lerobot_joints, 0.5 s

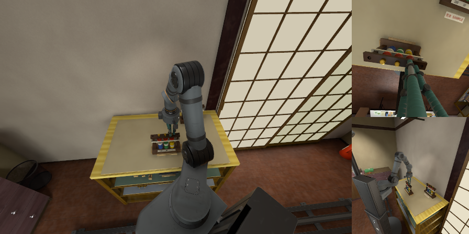R joints 54 -37 18 128 -10 39 -46, 422 -207 199, 1 0 -100, 34 -94 0, 15. Torso joints 828. Base. Camera 1 116 865, 54 -46 -70, -65 -76 0
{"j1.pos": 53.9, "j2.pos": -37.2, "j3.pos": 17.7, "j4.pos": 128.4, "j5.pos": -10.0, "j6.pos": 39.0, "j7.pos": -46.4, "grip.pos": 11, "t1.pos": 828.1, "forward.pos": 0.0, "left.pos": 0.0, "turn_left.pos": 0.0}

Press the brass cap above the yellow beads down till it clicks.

{"j1.pos": 53.9, "j2.pos": -37.3, "j3.pos": 17.8, "j4.pos": 128.6, "j5.pos": -9.9, "j6.pos": 38.5, "j7.pos": -46.2, "grip.pos": 20, "t1.pos": 828.0, "forward.pos": 0.0, "left.pos": 0.0, "turn_left.pos": 0.0}
